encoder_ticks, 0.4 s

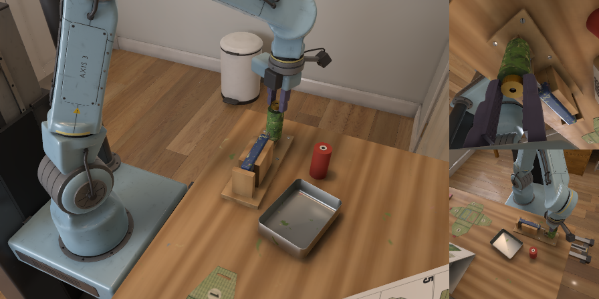R joints -67 15 -30 104 -13 76 128, 384 291 938, -1 -1 -100, 90 -44 0, 23. Torso joints 346. Camera 559 -365 1419, -32 67 -67, 91 42 -1
1289,2220,1702,3226,1902,2910,3507,23,346

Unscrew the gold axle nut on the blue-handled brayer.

1367,2220,1807,3212,1873,2911,3029,0,346
